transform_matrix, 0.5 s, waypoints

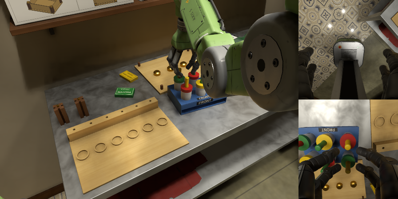R 332 -624 160, 0 -1 -100, 74 67 0, 30, tips 18 -23 147, 18 23 147, -18 23 147, -18 -23 147. L 388 14 218, 0 0 -100, 0 -100 0, 126, tips 18 74 147, 18 -74 147, -18 -74 147, -18 74 147. Base. Camera 178 0 554, 34 -70 -63, -92 -39 -6
right matrix: -0.670 0.742 0.004 0.332 0.742 0.670 -0.009 -0.624 -0.009 -0.003 -1.000 0.160; gripper: 0.030; thumb: 0.018 -0.023 0.147; index: 0.018 0.023 0.147; middle: -0.018 0.023 0.147; ring: -0.018 -0.023 0.147
left matrix: 1.000 0.000 -0.003 0.388 0.000 -1.000 0.002 0.014 -0.003 -0.002 -1.000 0.218; gripper: 0.126; thumb: 0.018 0.074 0.147; index: 0.018 -0.074 0.147; middle: -0.018 -0.074 0.147; ring: -0.018 0.074 0.147
base: 0.000 0.000 0.000

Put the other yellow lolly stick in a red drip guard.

right matrix: -0.671 0.742 0.001 0.321 0.742 0.671 -0.005 -0.639 -0.004 -0.002 -1.000 0.252; gripper: 0.070; thumb: 0.018 -0.043 0.147; index: 0.018 0.043 0.147; middle: -0.018 0.043 0.147; ring: -0.018 -0.043 0.147
left matrix: 1.000 0.000 -0.002 0.389 0.000 -1.000 0.001 0.015 -0.002 -0.001 -1.000 0.218
base: 0.000 0.000 0.001
